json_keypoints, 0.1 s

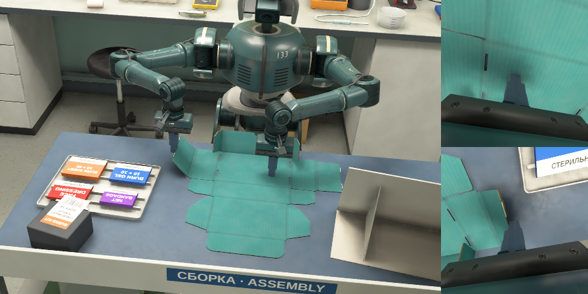R 466 -258 54, -1 1 -100, -3 -100 0, 0. L 493 51 15, 2 1 -100, -3 -100 -1, 0. Base. Camera 1803 -16 1013, -82 -6 -57, -10 99 3
{"right": {"points": [466.7, -258.6, 173.8, 466.2, -248.0, 53.9, 465.6, -268.0, 53.8]}, "left": {"points": [491.1, 50.5, 134.8, 492.6, 41.2, 14.8, 493.2, 61.2, 14.9]}, "base": [0.0, 0.0, 0.000]}

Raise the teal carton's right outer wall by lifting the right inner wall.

{"right": {"points": [468.9, -226.8, 180.1, 468.1, -214.5, 60.3, 467.5, -234.7, 60.0]}, "left": {"points": [491.2, 49.9, 123.9, 491.8, 40.2, 3.8, 492.5, 60.2, 3.9]}, "base": [0.1, 0.2, 0.001]}
